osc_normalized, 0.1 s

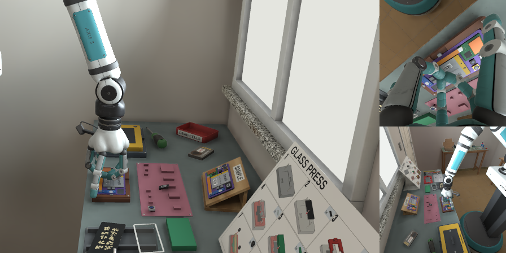R 516 14 33, 0 0 -100, 99 13 0, 0, tips 0 -7 131, 100 -32 140, 7 5 131, -6 3 132, -99 -32 140. Camera 698 -1165 615, 2 94 -33, 100 1 9

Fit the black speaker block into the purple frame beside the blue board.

[0.122, 0.015, -0.002, -0.001, 0.003, -0.027, 0.65, 0.000, -0.007, -0.010, 0.006, 0.000, -0.010, 0.008, 0.004, -0.003, 0.005, -0.009, -0.014, -0.014, -0.005, -0.011]
